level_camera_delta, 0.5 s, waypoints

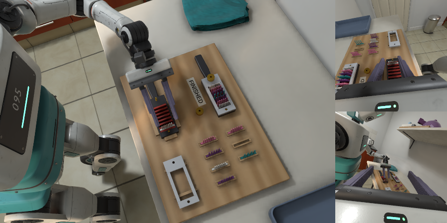R -195 518 -24, 19 7 98, 95 -27 -17, 128. L -79 768 335, 27 62 -74, -94 1 -34, 47. Camera 849, -9 90 42, 100 10 0

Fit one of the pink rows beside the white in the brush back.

R500500500500500500500 L592487462493499498500
